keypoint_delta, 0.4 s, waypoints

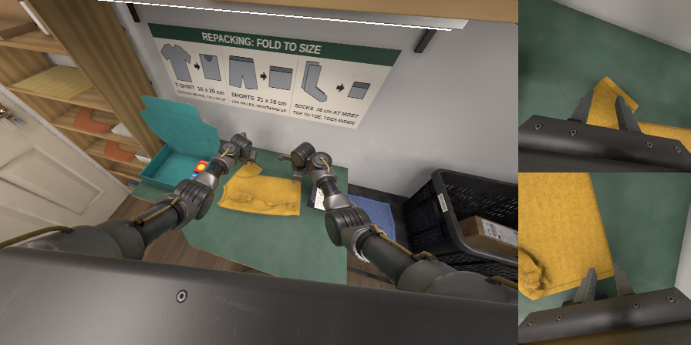R 177 715 477, 3 99 12, 20 -12 97, 31. L -62 717 585, 7 94 33, 98 0 -21, 40. Base. Head 6 54. Camera 767, 0 81 58, 100 0 0

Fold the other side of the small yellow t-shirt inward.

R507535514494495472494508472 L499530515498505484498506484 B500500500 E501500
